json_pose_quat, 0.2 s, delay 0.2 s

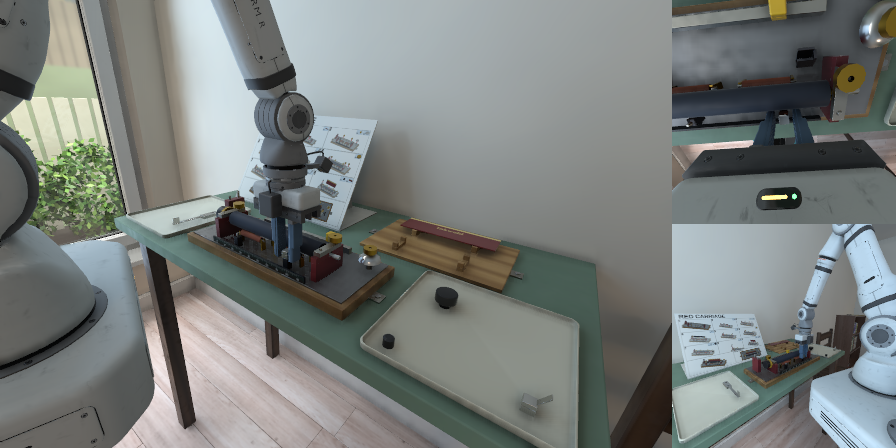R 399 40 58, 0 0 -100, 30 -95 0, 24. Base. Camera 179 -402 307, 55 75 -37, 81 -58 4
{"arm": {"position": [0.399, 0.040, 0.058], "rotation": [0.001, 0.988, 0.153, -0.002], "gripper": 0.024}, "base": [0.000, 0.000, 0.000]}

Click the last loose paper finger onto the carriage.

{"arm": {"position": [0.400, 0.035, 0.114], "rotation": [0.001, 0.995, 0.103, -0.002]}}
